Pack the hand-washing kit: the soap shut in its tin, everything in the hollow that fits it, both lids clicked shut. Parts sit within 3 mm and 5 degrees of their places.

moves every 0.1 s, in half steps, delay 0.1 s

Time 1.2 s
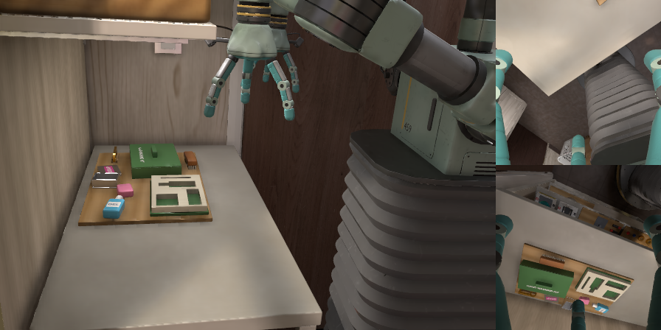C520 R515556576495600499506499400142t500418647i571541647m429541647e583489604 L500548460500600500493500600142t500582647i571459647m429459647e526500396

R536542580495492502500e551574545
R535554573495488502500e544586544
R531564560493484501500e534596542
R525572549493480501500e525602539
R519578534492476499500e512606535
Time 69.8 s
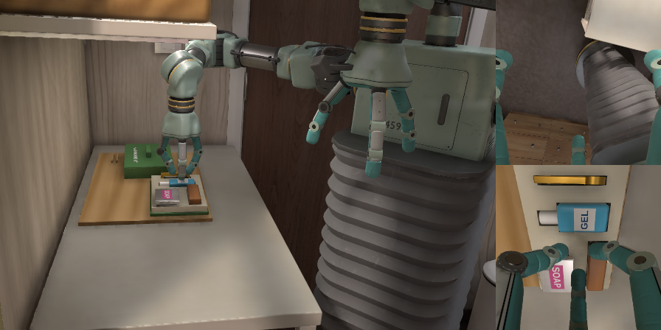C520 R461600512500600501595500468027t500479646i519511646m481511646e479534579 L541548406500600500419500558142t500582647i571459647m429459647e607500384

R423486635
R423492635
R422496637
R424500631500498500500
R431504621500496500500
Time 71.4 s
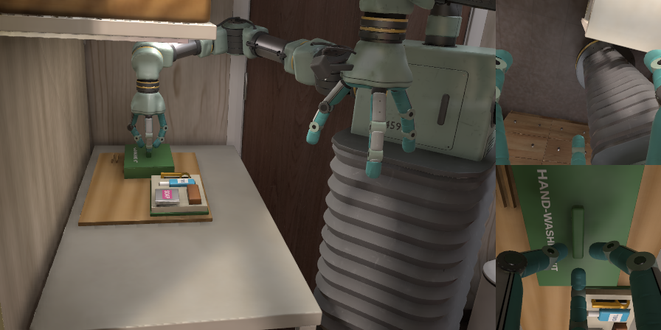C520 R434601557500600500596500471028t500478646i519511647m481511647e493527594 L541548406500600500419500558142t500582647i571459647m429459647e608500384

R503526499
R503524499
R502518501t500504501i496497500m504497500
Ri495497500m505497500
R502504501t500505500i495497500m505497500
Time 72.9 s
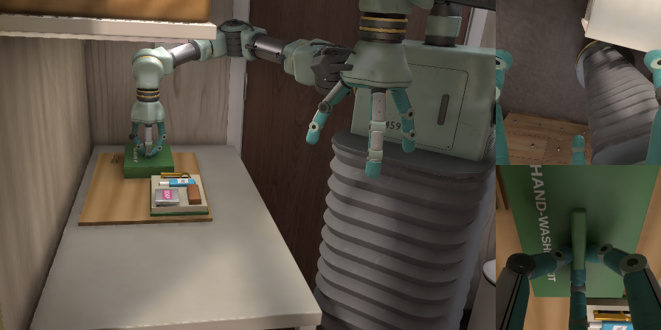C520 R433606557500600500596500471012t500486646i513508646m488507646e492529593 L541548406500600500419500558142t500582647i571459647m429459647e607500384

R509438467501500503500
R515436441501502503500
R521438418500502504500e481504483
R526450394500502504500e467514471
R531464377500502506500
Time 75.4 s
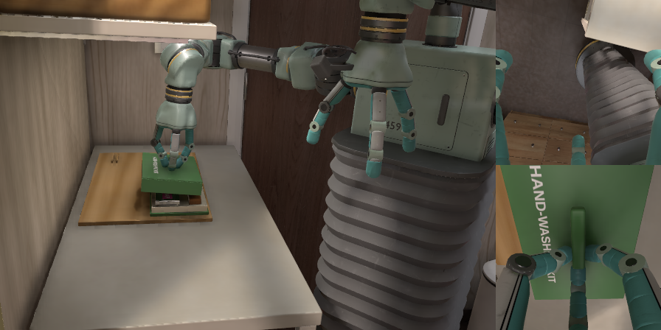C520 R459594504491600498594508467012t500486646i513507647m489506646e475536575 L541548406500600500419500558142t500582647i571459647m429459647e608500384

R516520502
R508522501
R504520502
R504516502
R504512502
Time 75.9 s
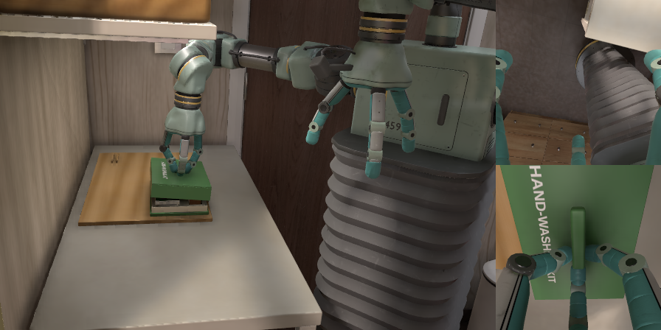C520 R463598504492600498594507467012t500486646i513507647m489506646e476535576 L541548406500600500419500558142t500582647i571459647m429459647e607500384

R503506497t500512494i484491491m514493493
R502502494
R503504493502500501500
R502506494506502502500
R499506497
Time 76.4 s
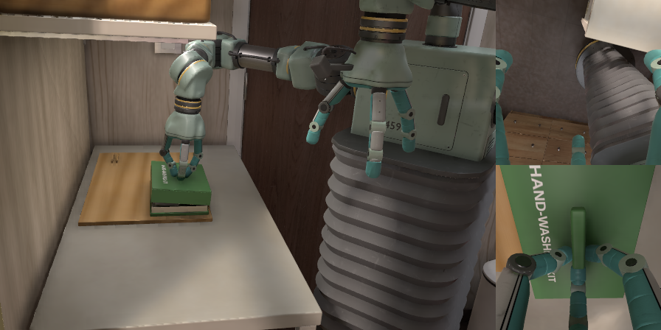C520 R463600504492600498594507467012t500486646i513507647m489506646e475536575 L541548406500600500419500558142t500582647i571459647m429459647e607500384

R496504498
R497502501502500501500
R499504502501500498500
R497510501501500492500
R496516500503500486500
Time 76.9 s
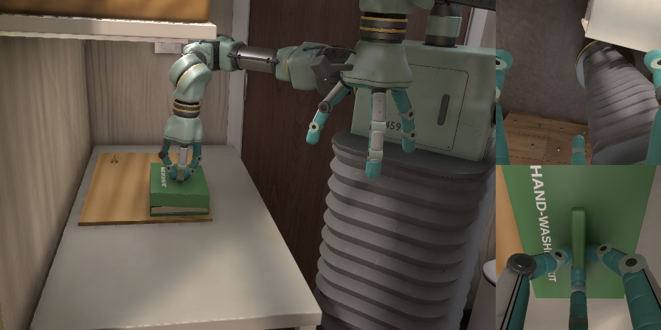C520 R462602504491600500594508466012t500486646i513507647m489507647e474537573 L541548406500600500419500558142t500582647i571459647m429459647e607500384

R496514498
R498508499501500492500
hold
hold
hold
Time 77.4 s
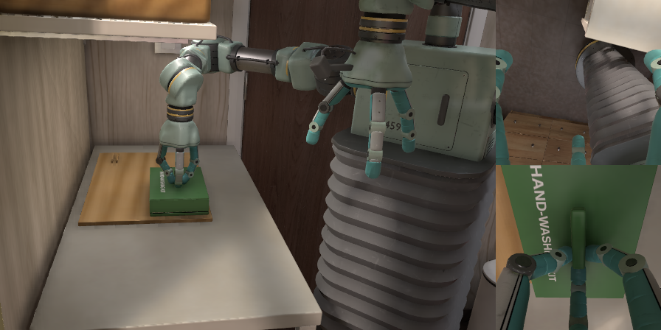C520 R461604503498600501594503466012t500486646i513507647m488507647e474538572 L541548405500600500419500558142t500582647i571459647m429459647e607500384

hold
R502500501498500499500
R502502501497500497500
R502508501
R502512501
R502518501
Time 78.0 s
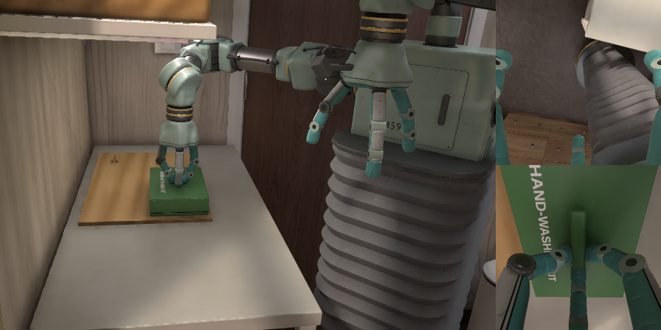C520 R462604503499600500594501466012t500486646i513507647m488507647e474538572 L541548406500600500419500558142t500582647i571459647m429459647e607500384

R502524501
R502528501
R501532503m515492491
R501534503
R503536503
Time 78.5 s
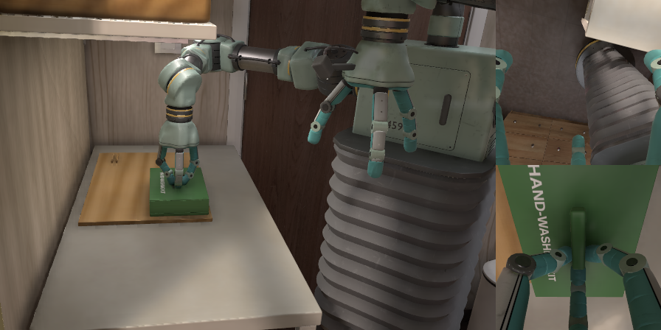C520 R462605503499600499594501466012t500486646i513507646m489506646e474538572 L542547406500600500419500558142t500582647i571459647m429459647e607500384

R503536503
hold
R503526503
R503514503
R503504503
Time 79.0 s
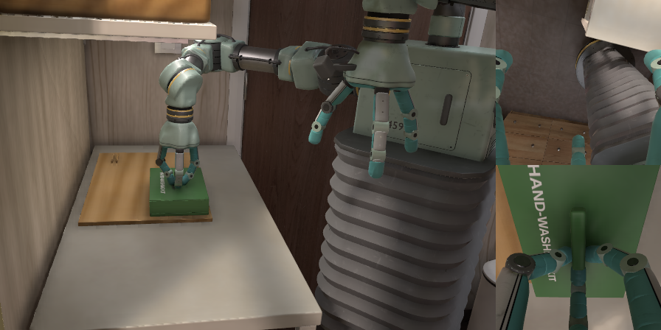C520 R462605503498600499594501466011t500486646i513507645m489507646e474538572 L542548405500600500419500558142t500582647i571459647m429459647e607500384

R503494503
R503490503
R503486503
R504486502
R504484502
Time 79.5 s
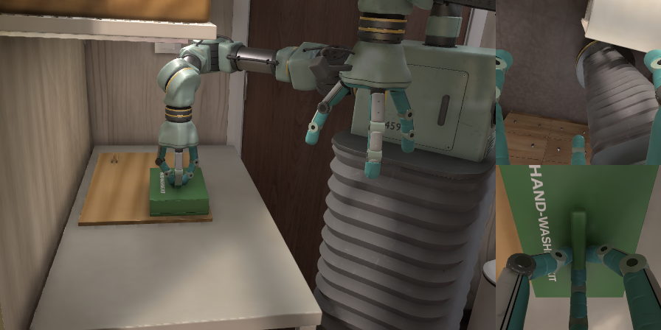C520 R461605503500600500594500466012t500487646i513508646m488507646e474538572 L541548406501600500419500558142t500582647i571459647m429459647e607500385

hold
hold
hold
hold
hold
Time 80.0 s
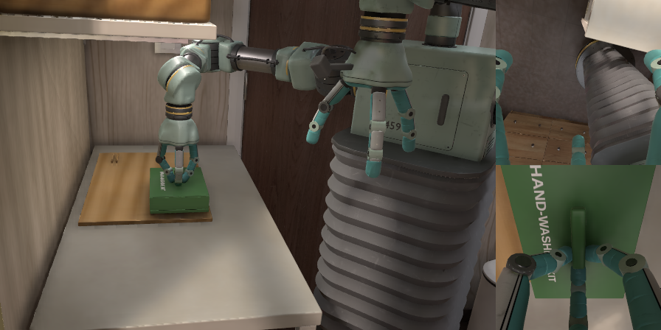C520 R461603504500600500594500466012t500486646i513507647m489506646e474538573 L541548406500600500419500558142t500582647i571459647m429459647e608500384

R502498501
R504504502
R504506502
R504506502
hold
Rt500509496i488493493m511494494
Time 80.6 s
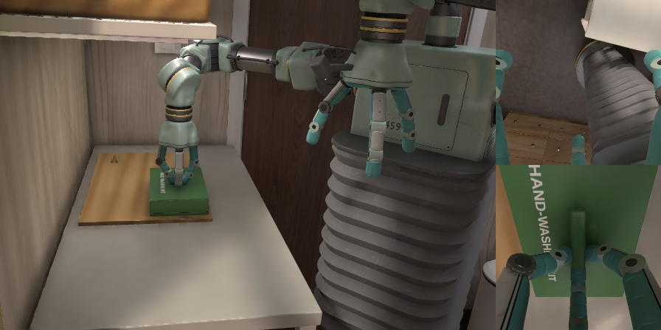C520 R461604503500600500594500466012t500486646i513507647m488507646e474538573 L541548406500600500419500558142t500582647i571459647m429459647e608500384

Rt500503499i496497498m504498498
R502496501t500499500i501500500m499500500
R502490501t500498500i502501500m498501500
R504480502t500497500i503502500m497502500
R504468502t500496500i503502500m497502500
R506456502t500488500i510506500m490506500
R515456515t500481500i516509500m483510500
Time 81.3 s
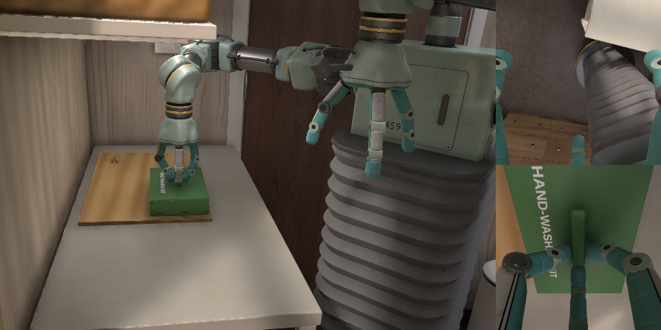C520 R461601504499600500594500466024t500479647i518511647m483510647e474537573 L541548406500600500419500558142t500582647i571459647m429459647e607500384

R528458533t500478500i519511500m480512500
R547462558e537470552
R563462578e555464570
R572466588e569462580
R574472589t500499500e575464581
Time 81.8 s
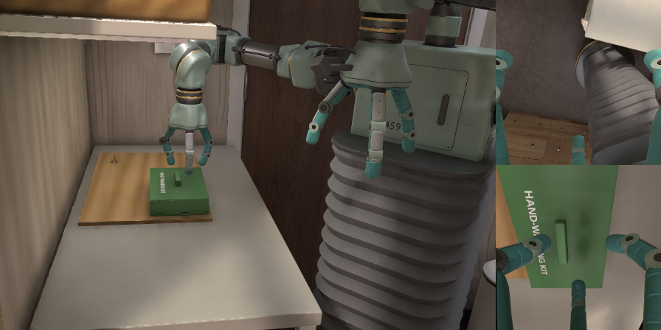C520 R467595512499600500594501466068t500458647i536521647m464521647e479533579 L541548406500600500419500558142t500582647i571459647m429459647e607500384

R564482576
R551488560
R534494538
hold
hold
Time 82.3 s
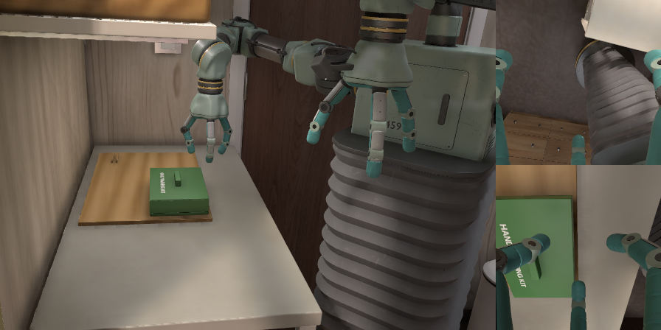C520 R477592524499600500594501466069t500457647i537521647m463521647e491527592 L541548406500600500419500558142t500582647i571459647m429459647e607500384

hold
hold
hold
hold
hold
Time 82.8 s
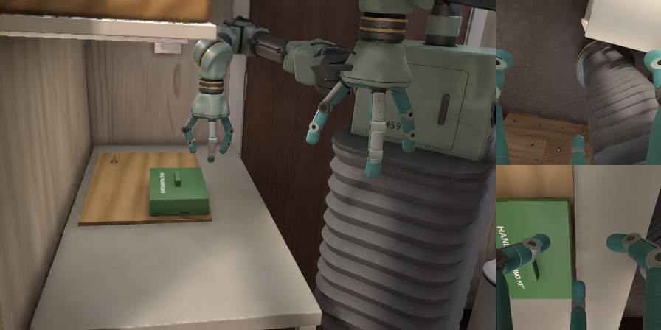C520 R478592524500600500594500466069t500457647i537521647m463521647e492527593 L541548406500600500419500558142t500582647i571459647m429459647e607500384

hold
hold
hold
hold
hold
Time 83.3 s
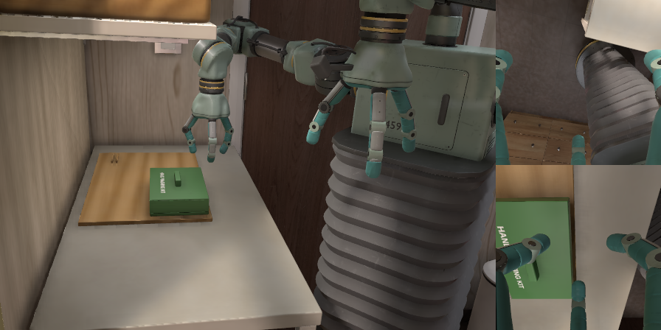C520 R478592524500600500594500466069t500457647i537521647m463521647e492527593 L541548406500600500419500558142t500582647i571459647m429459647e607500384

done
